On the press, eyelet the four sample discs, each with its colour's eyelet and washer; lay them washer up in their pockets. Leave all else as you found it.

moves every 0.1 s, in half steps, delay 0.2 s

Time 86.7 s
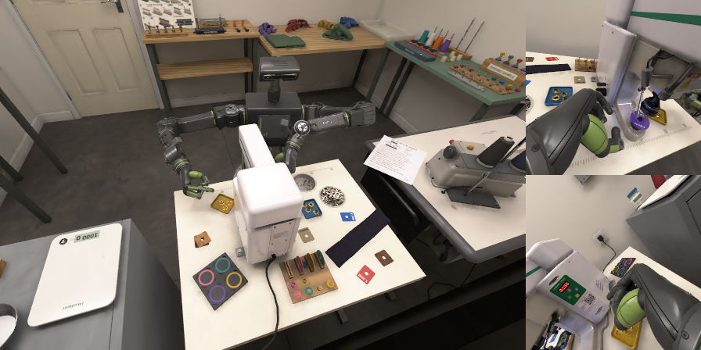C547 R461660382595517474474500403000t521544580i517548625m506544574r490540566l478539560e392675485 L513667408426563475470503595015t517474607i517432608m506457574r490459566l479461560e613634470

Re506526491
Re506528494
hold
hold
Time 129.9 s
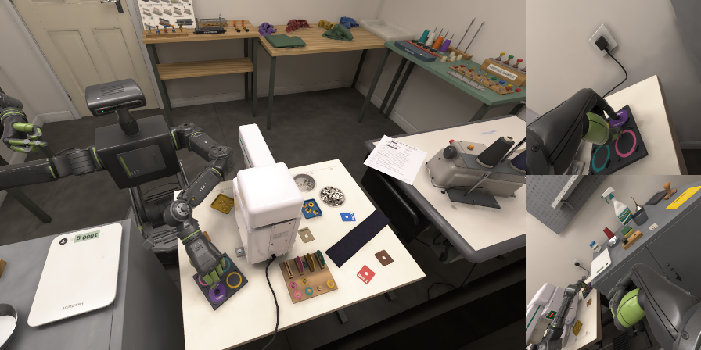C547 R335621391596524487483515403000t521544580i517548625m506544574r490540566l478539560e261654375 L470677309524593471440538571007t515468625i515438626m506456574r490460566l478461559e467654413

L507498493
L504498495
L502496499
L501488502
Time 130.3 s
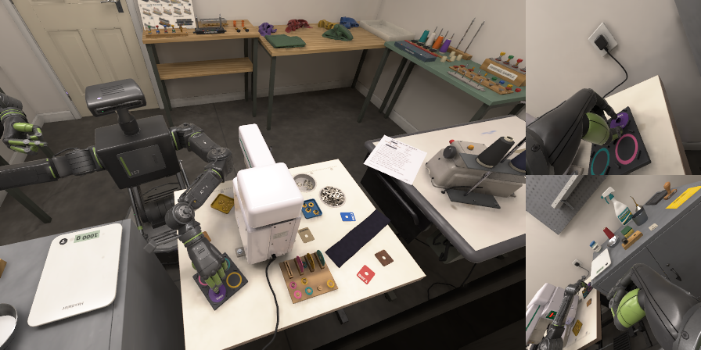C547 R335621391596524487483515403000t521544580i517548625m506544574r490540566l478539560e261654375 L472677307524593471440537571007t515468625i515438626m506456574r490460566l478461559e466655412

L499478506
L495458510
L492446514
L495462510
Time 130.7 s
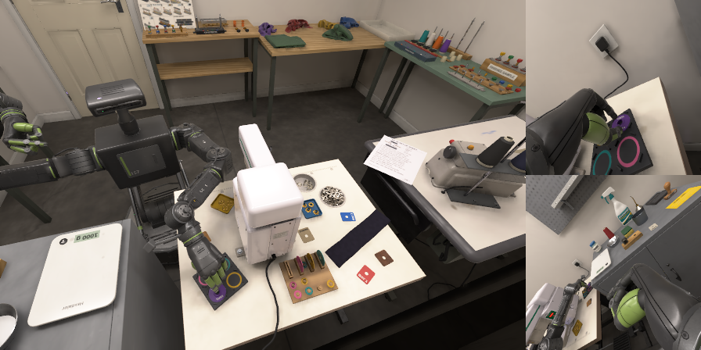C547 R335621391596524487483515403000t521544580i517548625m506544574r490540566l478539560e261654375 L472675307524593471440537571007t515468625i515438626m506456574r490460566l478461559e465654412

L499486503
hold
hold
L498518504
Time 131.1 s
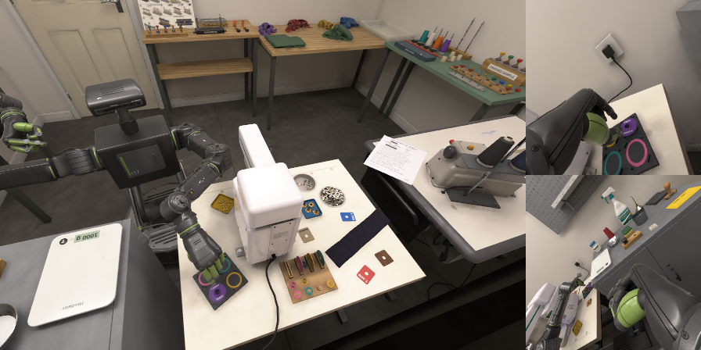C547 R335621391596524487483515403000t521544580i517548625m506544574r490540566l478539560e261654375 L471668309524593471440537571007t515468625i515438626m506456574r490460566l478461559e464651412

L497536507
L499542506e512512504
L499534503
L502522499
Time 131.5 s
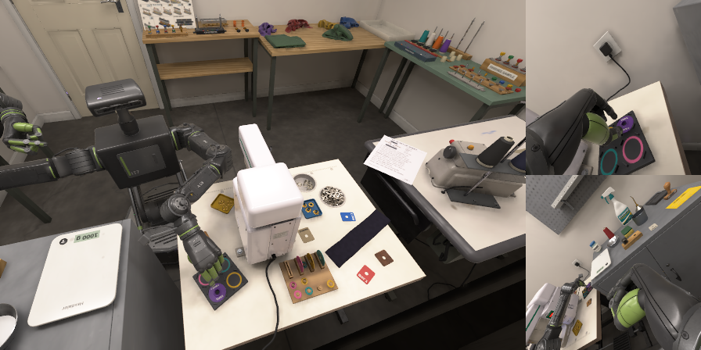C547 R335621391596524487483515403000t521544580i517548625m506544574r490540566l478539560e261654375 L470672309524593471440537571007t515468625i515438626m506456574r490460566l478461559e466652413

L508512495
L509504492
L508498490
L508496490
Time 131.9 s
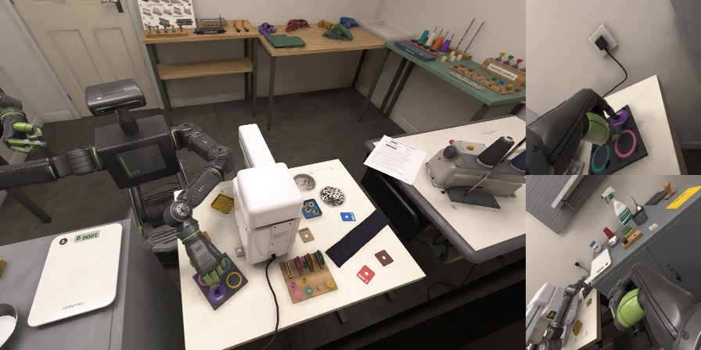C547 R335621391596524487483515403000t521544580i517548625m506544574r490540566l478539560e261654375 L471677309524593471440538571007t515468625i515438626m506456574r490460566l478461559e467654413

L509498492
hold
L503496501
L499488503
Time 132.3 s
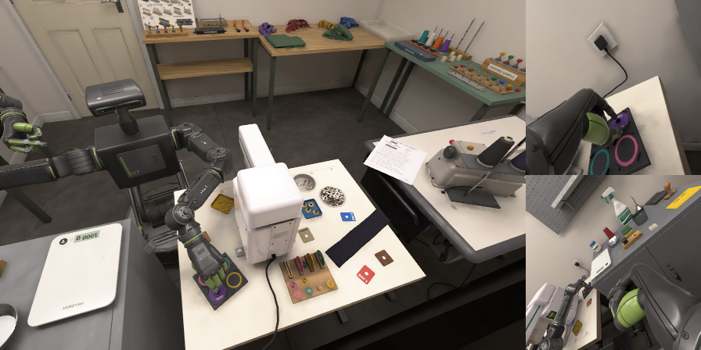C547 R335621391596524487483515403000t521544580i517548625m506544574r490540566l478539560e261654375 L472677307524593471440537571007t515468625i515438626m506456574r490460566l478461559e465655411

L499476506
L495458510
L491446515
L492462510
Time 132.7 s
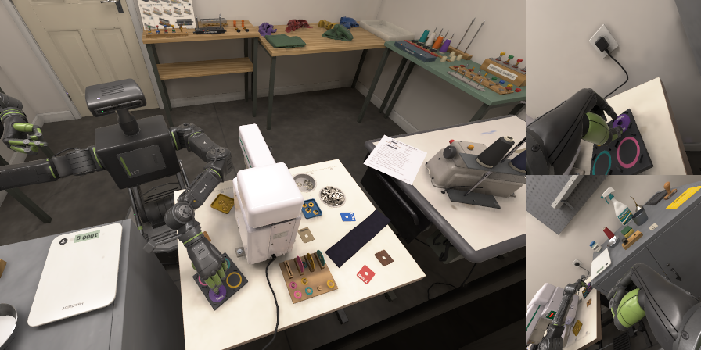C547 R335621391596524487483515403000t521544580i517548625m506544574r490540566l478539560e261654375 L472675307524593471440537571007t515468625i515438626m506456574r490460566l478461559e465654412

L498486504
hold
hold
hold
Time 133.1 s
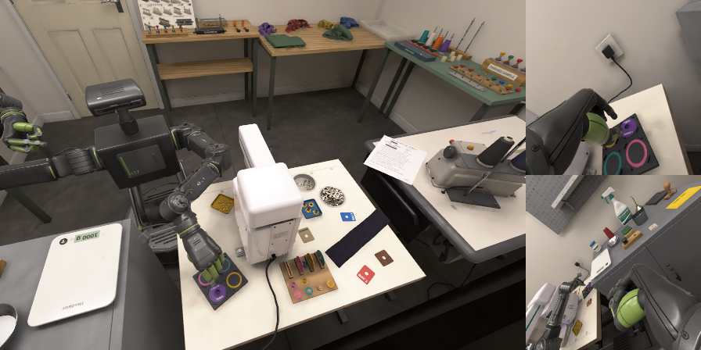C547 R335621391596524487483515403000t521544580i517548625m506544574r490540566l478539560e261654375 L471668309524593471440537571007t515468625i515438626m506456574r490460566l478461559e464650412

hold
Lt500501500i500498500
Lt500510502i499487502
Lt500526502i499472502
Lt500536499i499467499
Lt501533496i501470496
hold
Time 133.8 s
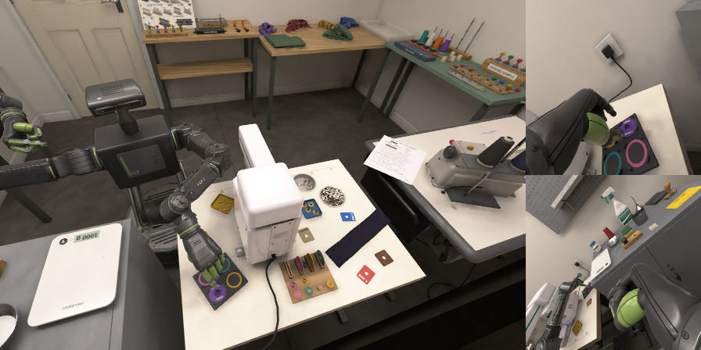C547 R335621391596524487483515403000t521544580i517548625m506544574r490540566l478539560e261654375 L471668309524593471440537571024t515479627i515424628m506456574r490460566l478461559e464650412

Lt500510498
hold
hold
hold
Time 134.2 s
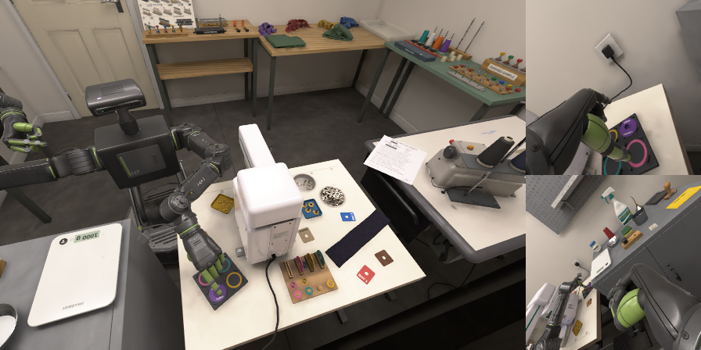C547 R335621391596524487483515403000t521544580i517548625m506544574r490540566l478539560e261654375 L471668309524593471440537571072t515512623i516395624m506456574r490460566l478461559e464650412

L495500522500502500500t500484501i499511501
L488500545497506499500t500483500e544496536
L484500573494510499500t500486498i500513500e564496557
L476502593494514499500t500491493i500513490e571498572
L473504604496516498500t501489485i501514484e565498577
